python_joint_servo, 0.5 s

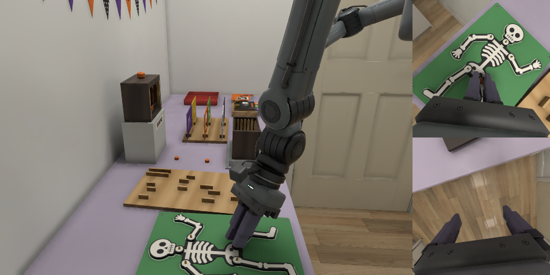R joints 71 4 -108 82 -68 -16 -47, 391 27 22, 0 1 -100, 57 -82 -1, 94. L joints -10 102 -67 108 -7 -34 -11, 152 663 34, 12 45 -88, 96 -26 0, 14. Torso joints 574. Base. Camera -149 1039 441, 66 -65 -37, -70 -71 -1
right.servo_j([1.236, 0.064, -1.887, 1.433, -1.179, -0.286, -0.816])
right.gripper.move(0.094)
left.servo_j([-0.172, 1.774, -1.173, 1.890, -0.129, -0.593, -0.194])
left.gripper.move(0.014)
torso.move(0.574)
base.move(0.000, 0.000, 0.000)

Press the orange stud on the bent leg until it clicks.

left.servo_j([-0.172, 1.772, -1.172, 1.888, -0.129, -0.592, -0.194])
left.gripper.move(0.029)
